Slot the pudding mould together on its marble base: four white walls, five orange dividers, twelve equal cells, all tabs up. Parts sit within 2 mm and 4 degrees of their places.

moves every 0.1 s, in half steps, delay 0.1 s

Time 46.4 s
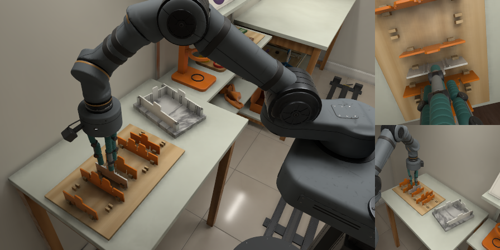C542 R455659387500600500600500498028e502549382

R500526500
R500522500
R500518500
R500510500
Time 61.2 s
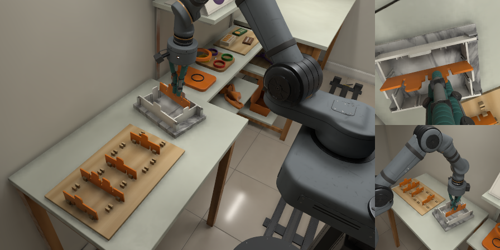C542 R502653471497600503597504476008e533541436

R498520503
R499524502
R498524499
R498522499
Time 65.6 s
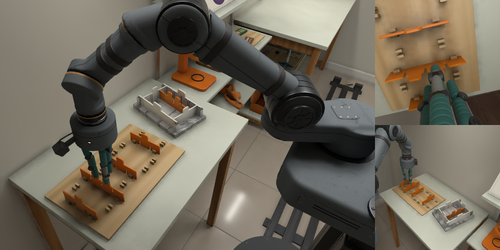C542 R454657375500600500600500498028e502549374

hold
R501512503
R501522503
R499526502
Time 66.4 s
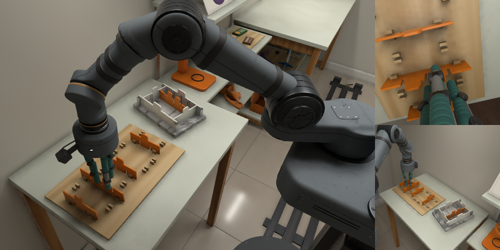C542 R454664375500600500600500499028e500553374

hold
hold
R500500500502500501472
hold
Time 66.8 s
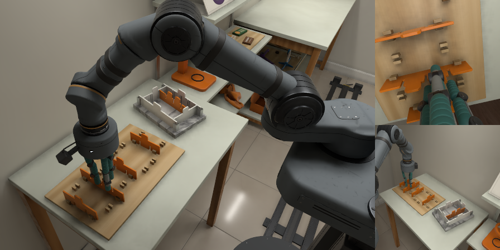C542 R454665375500600500600500498028e500553374

hold
hold
hold
hold
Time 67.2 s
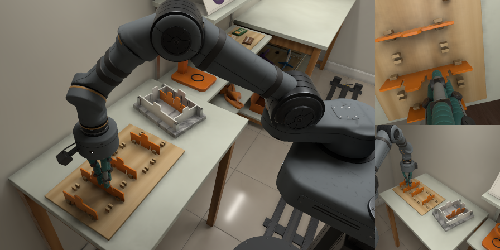C542 R454665375499600500600501499010e500553374

hold
hold
hold
hold
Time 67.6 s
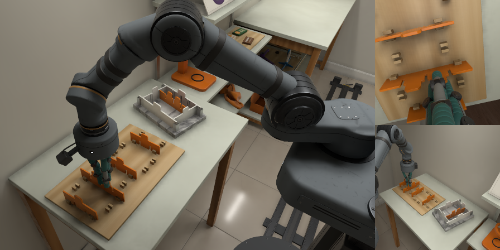C542 R454665375499600500600501499008e500553374

R500478500
R500454500
R502436501
R503428502
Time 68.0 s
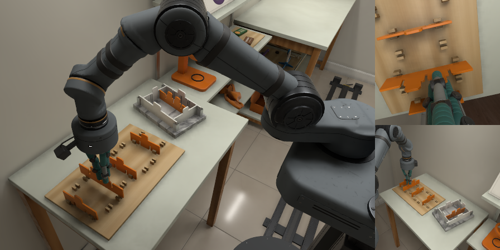C542 R454658375499600500600501498008e501550374

R507426516
R515432533
R529456563499502497500
R538482586500506500500
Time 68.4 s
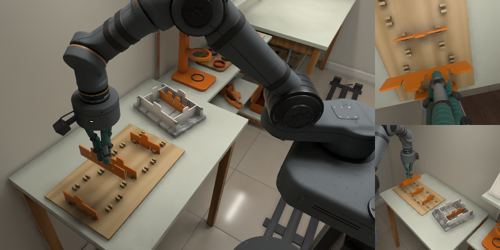C542 R457643380499600500600501498008e508542376

R542496598500508500500
R544498596502508501500
R545500597503508499500
R545500597503508499500
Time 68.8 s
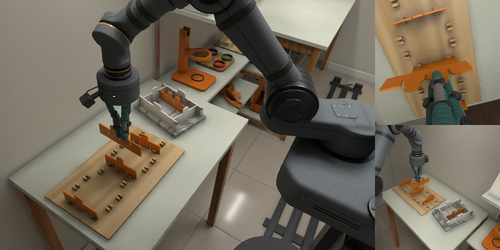C542 R466642401498600501600502493008e514536388

R542500598502508501500
R542500598502510501500
R545498597502510501500
R544498596503508502500
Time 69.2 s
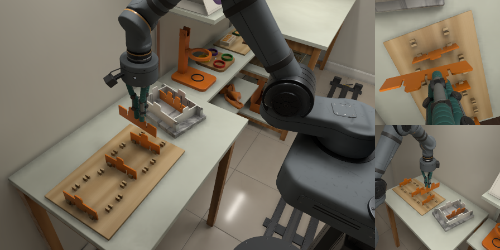C542 R476642423497600502599503486008e520533401

R542500598503508502500
R544500599503508499500
R544500599503508499500
R544500596503508502500
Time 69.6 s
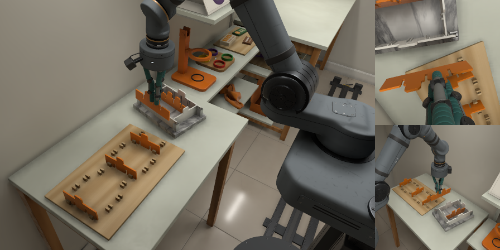C542 R485642444497600504598504480008e526533413

R540500587503506502500
R534502573502504501500
R523512550502504501500
R512520526
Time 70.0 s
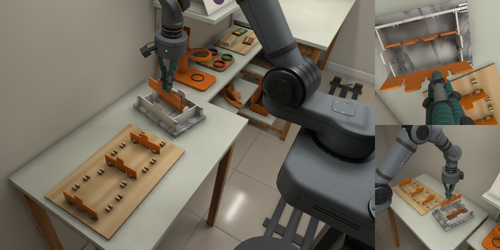C542 R494642462496600505597505476008e531534424

R504514509
hold
hold
hold
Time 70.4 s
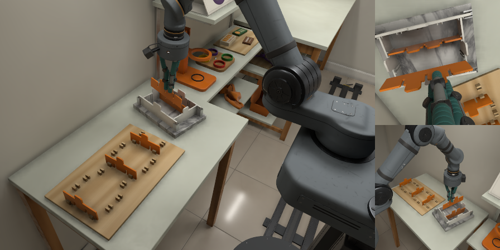C542 R495645464496600506597506475008e531536427

hold
R499512497
R499524497499498502500
R501526498
R500522500
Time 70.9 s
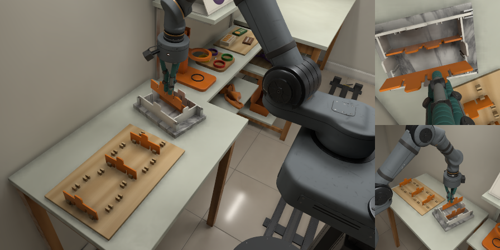C542 R494647464495600505597506476008e531537428

R500518500
R501516498
R502512497
R505508496498500499500
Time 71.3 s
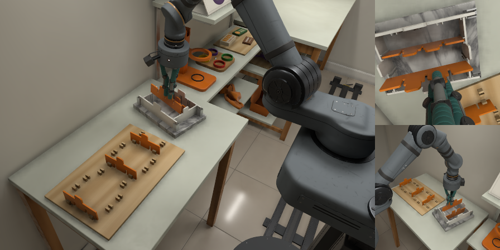C542 R495651464495600505597506476008e529539429

R503508499498500496500
R499510502496500495500
R496514502494500494500
R496514502494500494500
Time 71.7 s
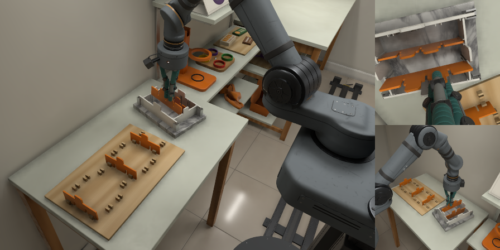C542 R495653463497600504597504476008e528541430

R496518502
R499524502
R499524502
R500522500500500500500
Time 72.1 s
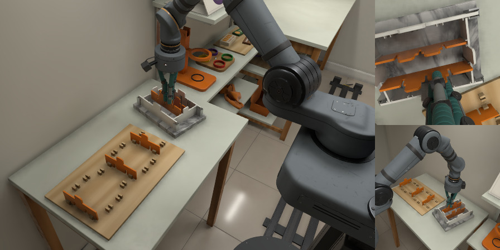C542 R494658464500600501597500476008e526545433

R500518500
R500514500
hold
R500504500
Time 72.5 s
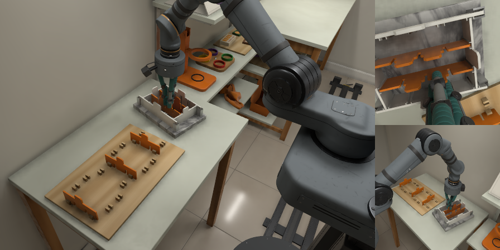C542 R494662464500600501597500476008e524547434

hold
hold
R500504500500500500511
hold
hold
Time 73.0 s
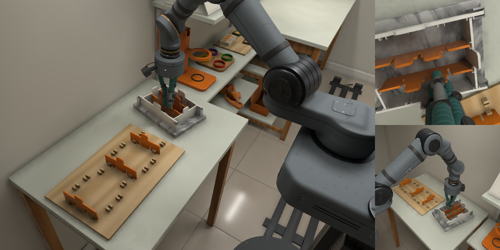C542 R494662464500600501597500476012e524547434

hold
hold
hold
hold
R500482500
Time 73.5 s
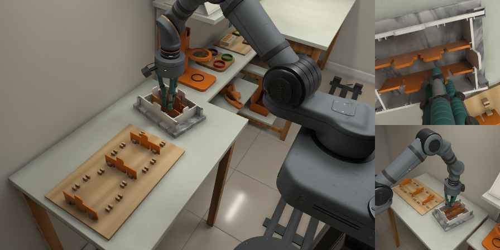C542 R494662464500600501597500476019e524547434

R499464497
R493454484
R485454464500496500500
R471472437498490499500
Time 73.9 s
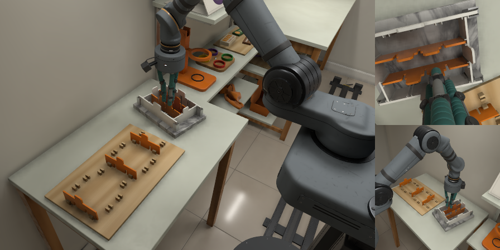C542 R494657463500600501597500476019e526543432

R463490415498486499509
R460500406498484499500
R460500409500484500500
R460500409500484500500
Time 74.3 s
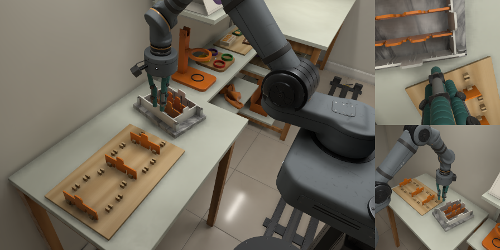C542 R486652446500600500599500485025e522539420

R462502410500484500500
R467508420498488499500
R472514435497492501500
R481520462499496502500
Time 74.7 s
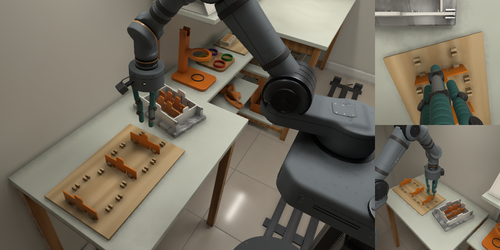C542 R479652429500600501600500496028e517539408

R493524484
R499516497
hold
R500500500
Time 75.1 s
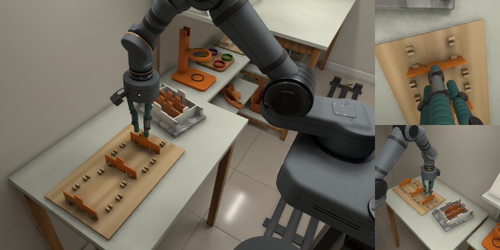C542 R476657422500600500600500498028e514541405

hold
hold
R500512500
R503522499499498497500
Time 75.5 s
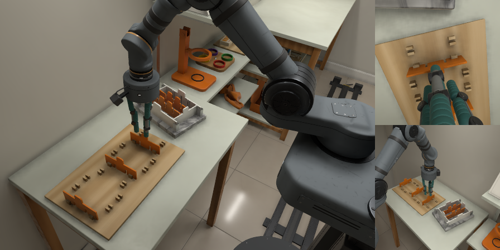C542 R476657422499600500600501498028e514541405

R503526499
R500526500
R500522500
R500518500
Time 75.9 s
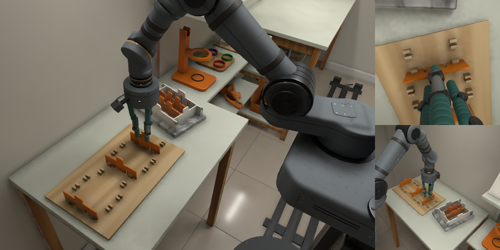C542 R476663422501600499600499499028e511544406

hold
R500504500
R500500500
R500500500502500501472
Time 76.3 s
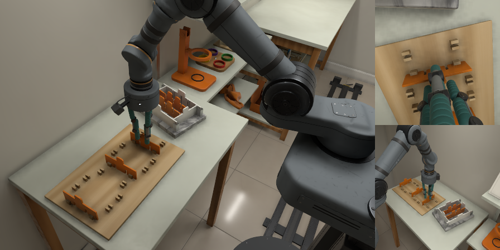C542 R476665422501600500600499499028e510546407

hold
hold
hold
hold
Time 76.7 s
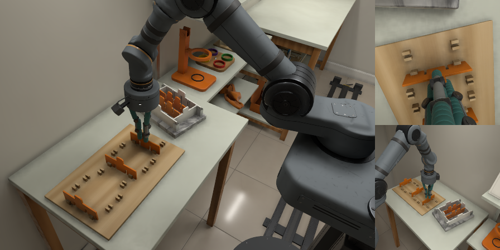C542 R476665422500600500600500499010e510546406

hold
hold
hold
hold
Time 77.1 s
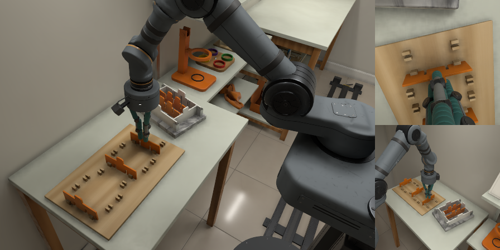C542 R476665422500600500600500499009e510546406

hold
R500480500
R500458500
R500440500
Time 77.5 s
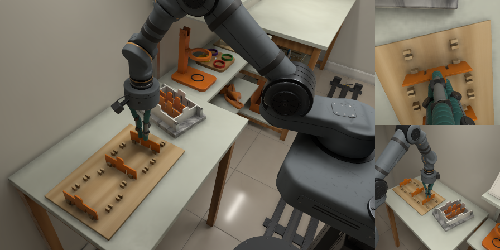C542 R476662422500600500600500499008e511545406

R501432503498500499500
R503428511
R508432524498494499500
R518452549500472500500
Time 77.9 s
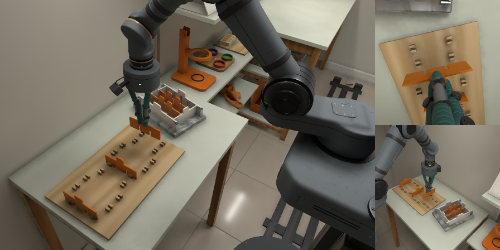C542 R477647423500600500600500500008e517537405

R530476573500448500500
R533494587498432499500
R532500589498426499500
R534502585500426500500
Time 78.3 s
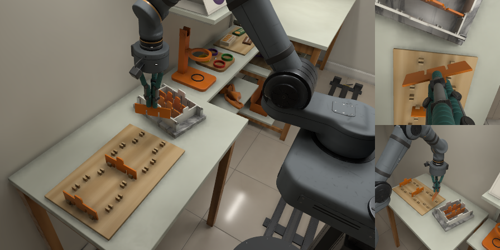C542 R483642439500600500592500539008e524534413

R534500585501426503500
R534500585501426503500
R533500587500426500500
R530502580500432500500
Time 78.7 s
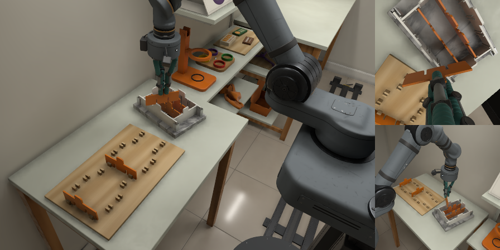C542 R490642458500600500557500582008e529536426

R526502568502444501500
R518506547502466501500
R511510528502486501500
R504510512
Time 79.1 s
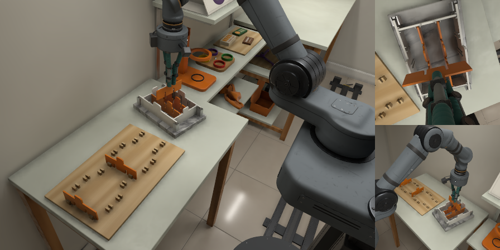C542 R495643470499600500527500596008e533540436

hold
hold
hold
hold
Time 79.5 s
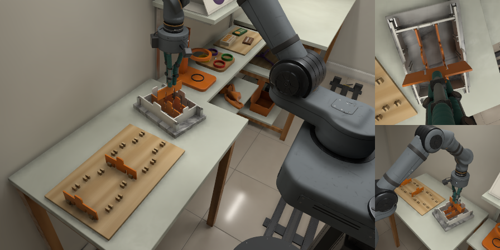C542 R496644472499600500525500597008e533540437

R501508498499498497500
R501518498
R499522497500498500500
R499522497
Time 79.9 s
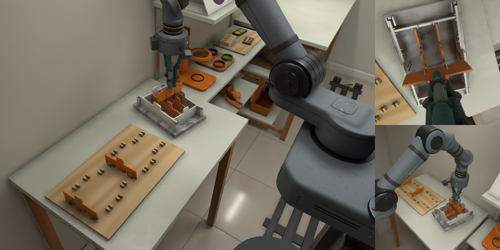C542 R496647471501600500524500597008e532541438

R500522500
R500522500
R500522500
R500522500
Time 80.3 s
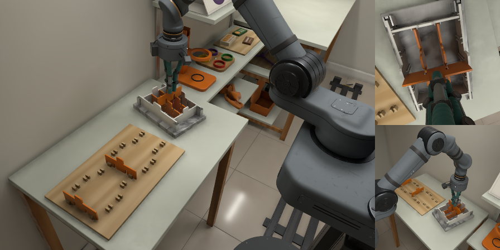C542 R496652471500600500524500597008e531543439

R500520500
R500518500
R500510500
hold
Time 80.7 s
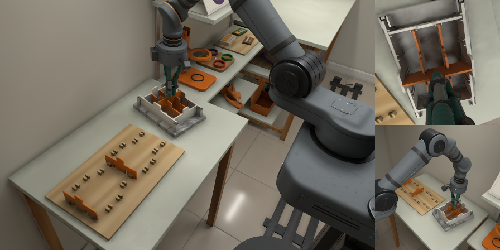C542 R496656471500600500524500597008e530545440

hold
R500506500
R500514500
R500516500
R500514500
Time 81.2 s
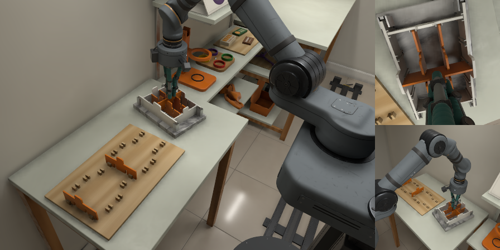C542 R496657471500600500524500597008e529546440

R500514500
R500514500
R500514500
R500512500
